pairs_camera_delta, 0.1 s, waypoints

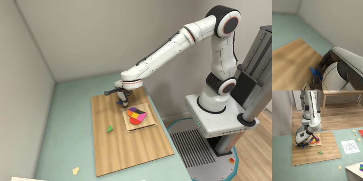R -81 69 878, 2 75 66, -37 -61 70, 6, tips 24 46 155, 25 85 157, 9 62 105, -14 57 93, -31 56 84. Base. Camera 649, -3 -75 -66

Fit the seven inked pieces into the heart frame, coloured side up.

position x=+0 y=+0 z=+1 grip=-6 thumb thumb_x=+1 thumb_y=+4 thumb_z=-2 index index_x=+1 index_y=-5 index_z=-3 middle middle_x=+0 middle_y=+0 middle_z=-5 ring ring_x=+0 ring_y=+0 ring_z=-4 little little_x=+1 little_y=+1 little_z=-4 | base forward=+1 left=+0 turn_left=+0.0
